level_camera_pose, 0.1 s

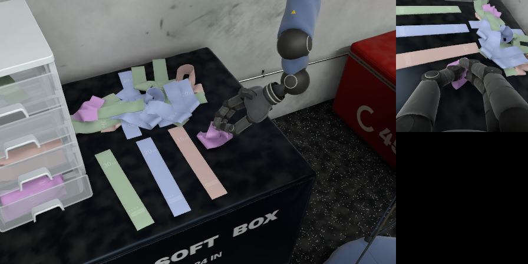R 75 883 918, -71 70 8, -7 -18 98, 0, tips 0 -4 177, 15 2 177, -15 12 178. Camera 968, 0 71 71, 100 0 0
R519721479429570508493482598000t500500500i500500500m500500500

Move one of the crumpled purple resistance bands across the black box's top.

R525728475430571507492483598000t500528483i500482490m500477489
